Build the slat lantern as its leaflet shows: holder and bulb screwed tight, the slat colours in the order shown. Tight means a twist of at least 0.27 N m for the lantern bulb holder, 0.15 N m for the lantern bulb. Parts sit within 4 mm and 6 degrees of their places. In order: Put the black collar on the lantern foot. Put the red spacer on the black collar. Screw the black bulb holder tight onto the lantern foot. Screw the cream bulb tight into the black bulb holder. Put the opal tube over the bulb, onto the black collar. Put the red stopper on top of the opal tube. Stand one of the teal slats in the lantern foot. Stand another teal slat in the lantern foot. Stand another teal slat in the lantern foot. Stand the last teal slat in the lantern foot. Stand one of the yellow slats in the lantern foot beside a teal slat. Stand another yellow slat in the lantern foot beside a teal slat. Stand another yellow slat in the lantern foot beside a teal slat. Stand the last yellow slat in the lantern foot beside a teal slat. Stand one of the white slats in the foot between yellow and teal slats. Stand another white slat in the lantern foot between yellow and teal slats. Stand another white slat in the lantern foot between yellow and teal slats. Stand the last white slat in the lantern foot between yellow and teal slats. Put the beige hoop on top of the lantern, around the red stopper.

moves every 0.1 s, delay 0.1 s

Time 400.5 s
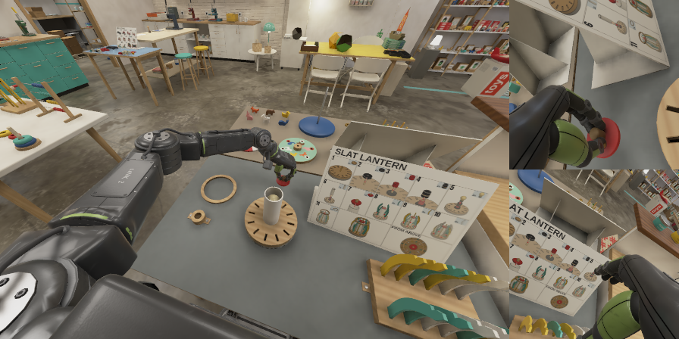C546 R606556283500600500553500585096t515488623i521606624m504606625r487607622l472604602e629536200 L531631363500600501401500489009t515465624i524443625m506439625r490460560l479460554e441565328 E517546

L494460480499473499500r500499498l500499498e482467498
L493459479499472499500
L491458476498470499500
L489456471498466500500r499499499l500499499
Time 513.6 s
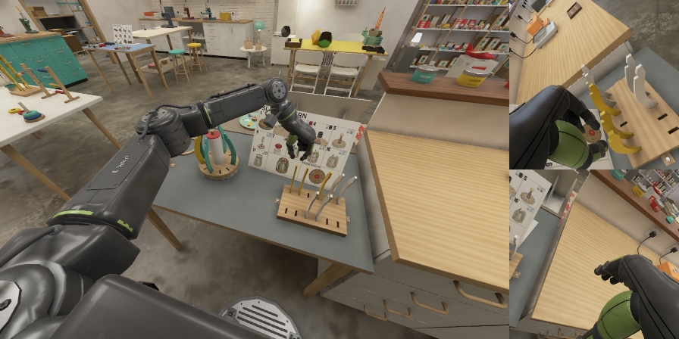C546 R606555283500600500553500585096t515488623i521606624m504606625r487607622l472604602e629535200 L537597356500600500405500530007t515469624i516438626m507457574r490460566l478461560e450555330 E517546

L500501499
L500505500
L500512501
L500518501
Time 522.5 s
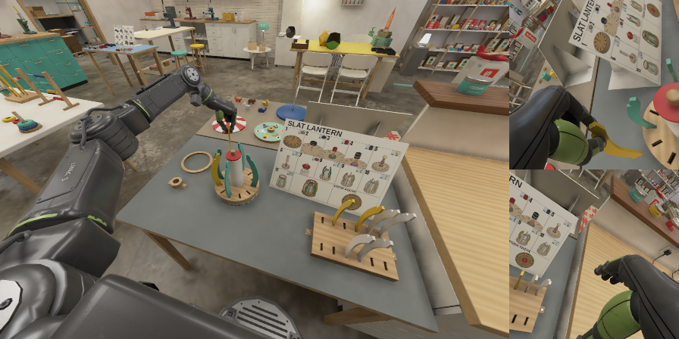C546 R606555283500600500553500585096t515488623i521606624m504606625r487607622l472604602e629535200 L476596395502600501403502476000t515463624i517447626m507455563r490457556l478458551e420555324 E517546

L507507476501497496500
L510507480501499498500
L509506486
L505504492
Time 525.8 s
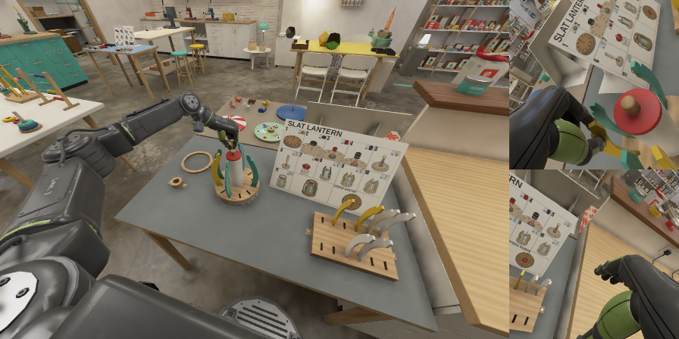C546 R606555283500600500553500585096t515488623i521606624m504606625r487607622l472604602e629534200 L479608384508600503404509472000t515463624i517447626m507455563r490457556l478458551e408563318 E517546

hold
hold
Lt501489497i502513495
hold
Lt501491497i502510496
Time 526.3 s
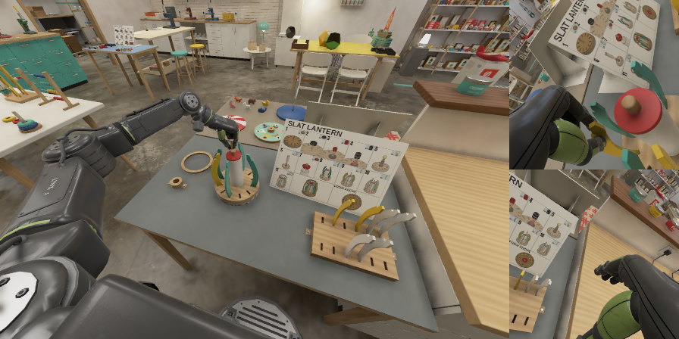C546 R606555283500600500553500585096t515488623i521606624m504606625r487607622l472604602e629534200 L479607384508600503404508472000t515463624i516447626m507455563r490457556l478458551e408562318 E517546

Lt501496499i501504499
L499499499500499500500t500501500i500499500
Lt500503500i499497500
L499499499500500500500t500505500i499495500
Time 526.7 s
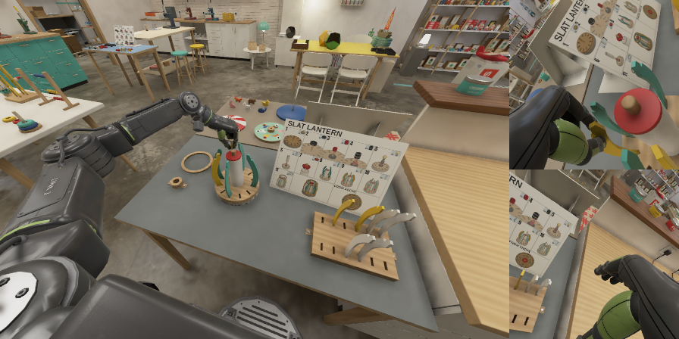C546 R606555283500600500553500585096t515488623i521606624m504606625r487607622l472604602e629534200 L479607384508600503404508472000t515464624i517446626m507455563r490457556l478458551e408562317 E517546

L500495499t501507500i499491499m500500502r500501502l500501501
L500489499t500504500i499493500m500501507r500502506l501502505
L500480499t500501500m500501505r500501505l500502504
L500473498t500498500i500499500m500502505r500501503l501502506
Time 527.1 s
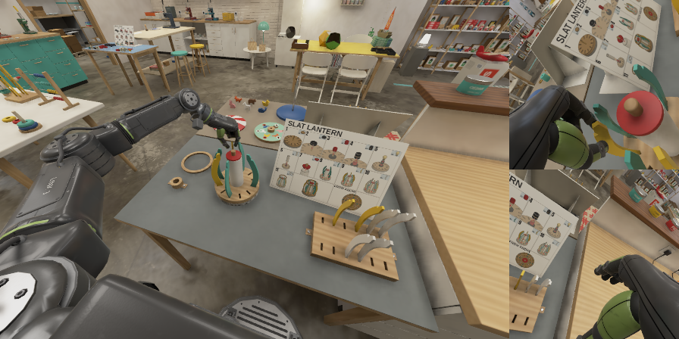C546 R606555283500600500553500585096t515488623i521606624m504606625r487607622l472604602e629534200 L479605384508600503404508472008t515470624i515438625m507456567r490459559l478460553e408562317 E517546

L504469496m500502504r500502504
L509468493499499501500t500499500l501501504
L520471487499497502500m500500502
Re500499499 L531474481499494502500m499499502r500500502e507483504
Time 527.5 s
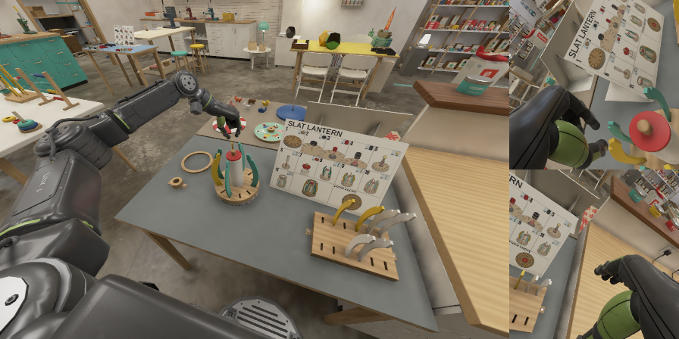C546 R606555283500600500553500585096t515488623i521606624m504606625r487607622l472604602e629534200 L482592382507600502405507471005t515468624i516438625m507458571r490461564l479461559e408557318 E517546

L539479477499492502500
L544483475498490502500r500499501
L545488475498489502500m500499501r500499501
L543489476499488502500m500499501
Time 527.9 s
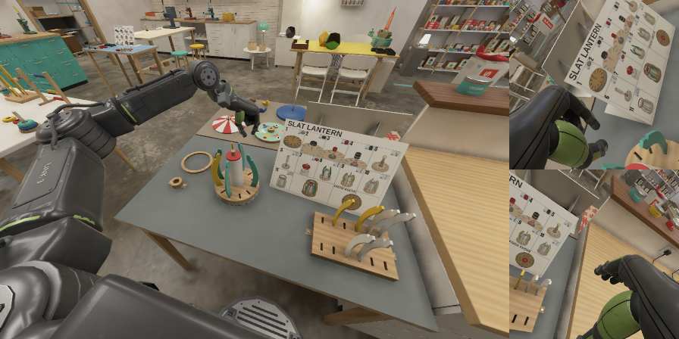C546 R606555283500600500553500585096t515488623i521606624m504606625r487607622l472604602e629534200 L499584373503600501409503458006t515468624i516438625m506458573r490460565l479461559e413551321 E517546

L533492480499490502500m500499501e519485507
L521494486499493501500
L510496492
hold
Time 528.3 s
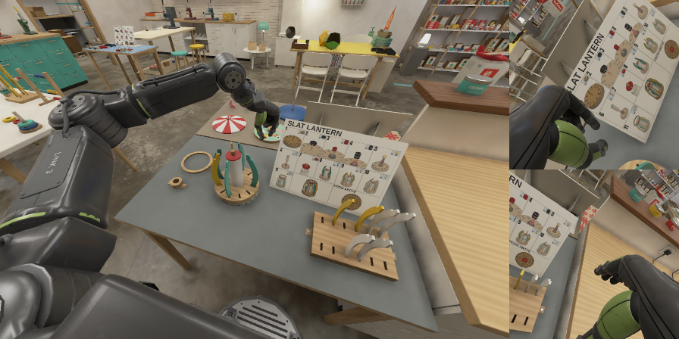C546 R606555283500600500553500585096t515488623i521606624m504606625r487607622l472604602e628534200 L511581365500600500415500447006t515468624i516438625m506457574r490460566l479461559e420545324 E517546

hold
hold
hold
B499502495
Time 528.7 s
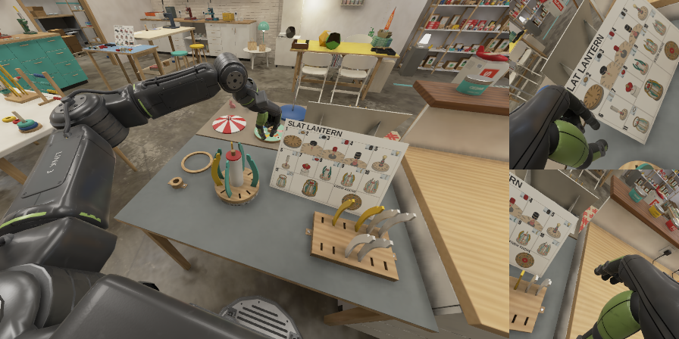C546 R606555283500600500553500585096t515488623i521606624m504606625r487607622l472604602e629534200 L512581365500600500415500447006t515468624i516438625m506457574r490460566l479461559e421545324 E517546

B498505486
B497508475
B495512465
B494516456
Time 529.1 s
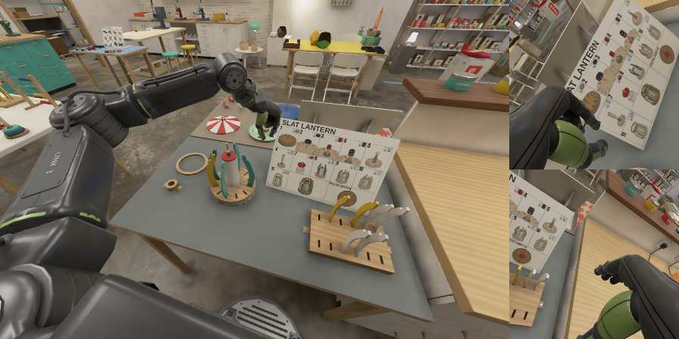C546 R606555283500600500553500585096t515488623i521606624m504606625r487607622l472604602e629534202 L511581365500600500415500447006t515468624i516438625m506457574r490460566l479461559e420545323 E517546

B493519447
B492521439
B492523433
B491525428
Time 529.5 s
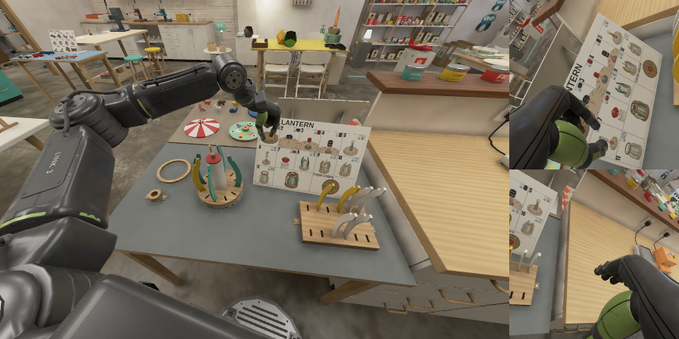C546 R606555283500600500553500585096t515488623i521606624m504606625r487607622l472604602e630534203 L511581365500600500415500447006t515468624i516438625m506457574r490460566l479461559e419545322 E517546

B491527424
B490528421
B490528421
B491527422
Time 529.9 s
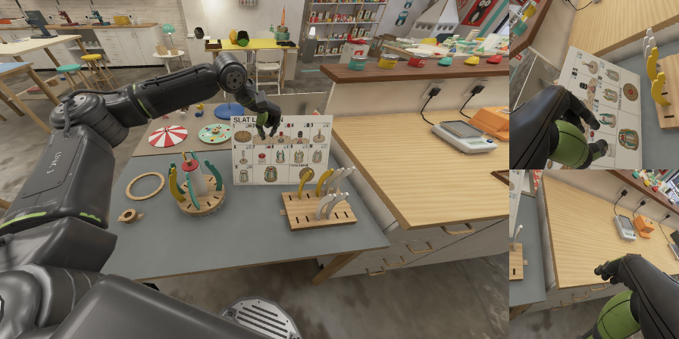C546 R606555283500600500553500585096t515488623i521606624m504606625r487607622l472604602e631534204 L512581365500600500415500447006t515468624i516438625m506457574r490460566l479461559e419545322 E517546

B491527424
B491526427
B492524432
B492521438
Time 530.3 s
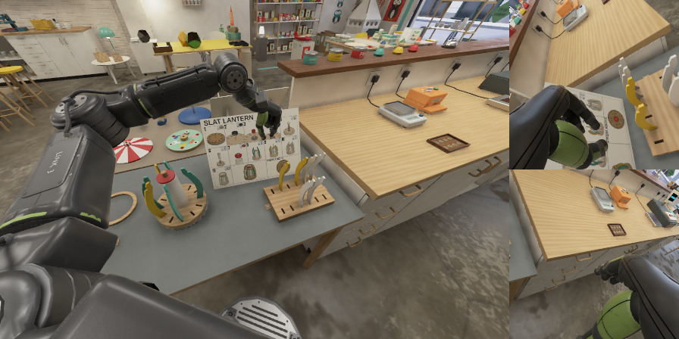C546 R606555283500600500553500585096t515488623i521606624m504606625r487607622l472604602e631534204 L512581365500600500415500447006t515468624i516438625m506457574r490460566l479461559e420545322 E517546

B493518446
B494516455
B495513464
B496509474
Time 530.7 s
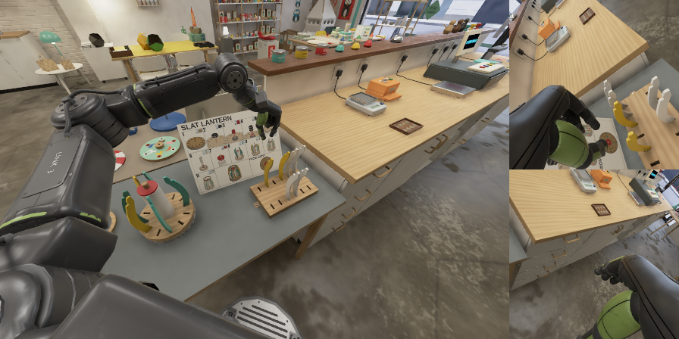C546 R606555283500600500553500585096t515488623i521606624m504606625r487607622l472604602e630534202 L512581365500600500415500447006t515468624i516438625m506457574r490460566l479461559e421545323 E517546

B498505485
hold
hold
hold
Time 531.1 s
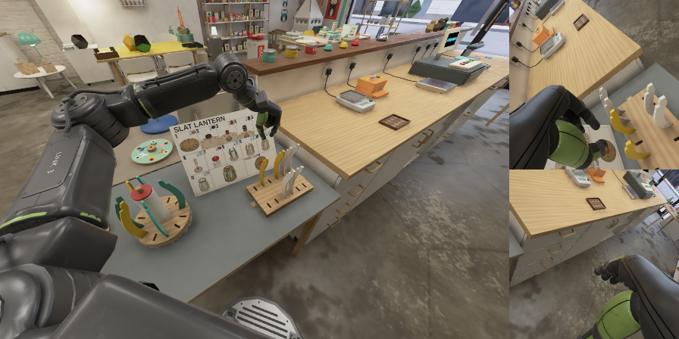C546 R606555283500600500553500585096t515488623i521606624m504606625r487607622l472604602e629534200 L512581365500600500415500447006t515468624i516438625m506457574r490460566l479461559e421545324 E517546

hold
hold
L497504499
L497511499
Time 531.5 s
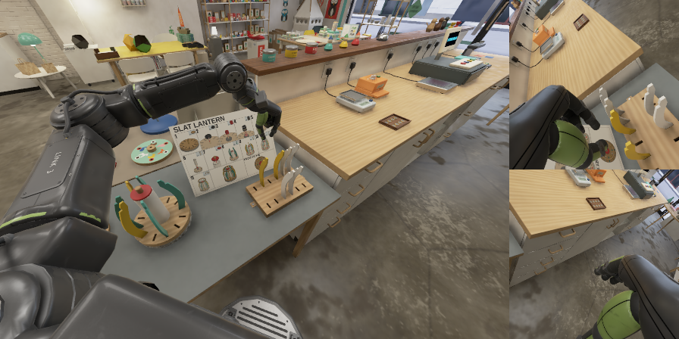C546 R606555283500600500553500585096t515488623i521606624m504606625r487607622l472604602e629534200 L512581365500600500415500447006t515468624i516438625m506457574r490460566l479461559e421545324 E517546

L497520499
L497526499
L496530498
L496529498
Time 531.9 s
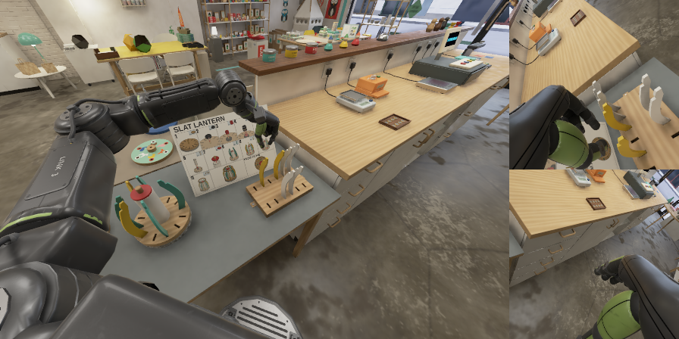C546 R606555283500600500553500585096t515488623i521606624m504606625r487607622l472604602e629534200 L511591365500600500415500447006t515468624i516438625m506457574r490460566l479461559e420549324 E517546

L497528499
L498526499500499500500
L498525499e500508500
L499523499e500506500
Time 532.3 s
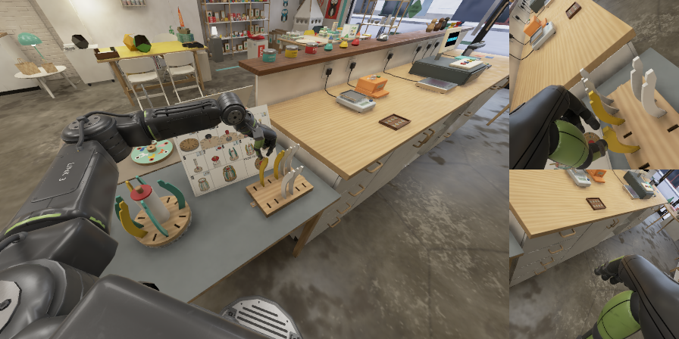C546 R606555283500600500553500585096t515488623i521606624m504606625r487607622l472604602e629534200 L510603365500600500416500446006t515468624i516438625m506457574r490460566l479461559e418555324 E517546

L499517499
L499511499t500495500i500505500
L499504500
L499501500i500505500
